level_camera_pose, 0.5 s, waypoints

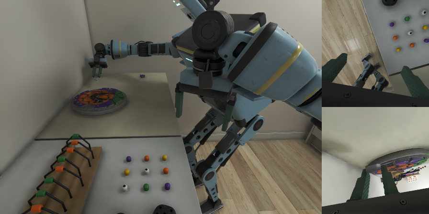R -415 366 1098, 1 63 -78, 100 -1 1, 24. L 105 238 378, 0 100 0, -87 0 49, 110. Base. Camera 439, 1 48 88, 100 -1 0
R396592524501563422600499501024 L526559345500600500413500549110 B500500500

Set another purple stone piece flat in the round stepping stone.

R398587530505597476599499517014
